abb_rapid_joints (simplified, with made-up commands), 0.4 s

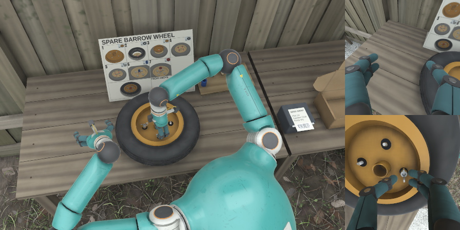R joints 145 48 -88 105 -63 83 99, 425 3 108, 1 1 -100, -97 23 -1, 23, tips 0 -19 146, 12 20 147, -12 21 147. L joints 87 87 -23 134 -115 84 -30, 543 229 199, 81 -11 -58, -14 -99 -1, 105, tips 0 62 145, 12 -60 147, -12 -60 147. Torso joints 345. Base. Camera -115 395 1246, 42 -36 -84, -64 -77 1
T_ROB_R: MoveAbsJ [144.8,47.7,-88.3,105.4,-63.3,82.7,98.7], v10, fine, tool0;
T_ROB_R: g_MoveTo 22.9;
T_ROB_R: Set_thumb [0.0,-19.4,145.6];
T_ROB_R: Set_index [11.5,20.4,146.5];
T_ROB_R: Set_middle [-11.5,20.8,146.8];
T_ROB_L: MoveAbsJ [87.1,86.6,-23.1,134.0,-114.8,83.5,-29.7], v10, fine, tool0;
T_ROB_L: g_MoveTo 104.5;
T_ROB_L: Set_thumb [0.0,61.6,145.5];
T_ROB_L: Set_index [11.5,-60.0,146.8];
T_ROB_L: Set_middle [-11.5,-60.1,146.6];
Set_torso [345.1];
Set_base [0.0,0.0,0.0];

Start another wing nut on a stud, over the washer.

T_ROB_R: MoveAbsJ [144.6,61.2,-88.0,109.1,-62.1,87.3,95.1], v300, fine, tool0;
T_ROB_R: g_MoveTo 22.5;
T_ROB_R: Set_thumb [0.0,-19.7,145.5];
T_ROB_R: Set_index [11.5,19.2,146.7];
T_ROB_R: Set_middle [-11.5,19.8,146.8];
T_ROB_L: MoveAbsJ [87.1,86.6,-23.1,134.0,-114.7,83.6,-29.7], v10, fine, tool0;
T_ROB_L: Set_thumb [0.0,61.8,145.0];
T_ROB_L: Set_index [11.5,-60.6,146.7];
T_ROB_L: Set_middle [-11.5,-59.9,146.7];
Set_base [-0.1,0.1,0.0];
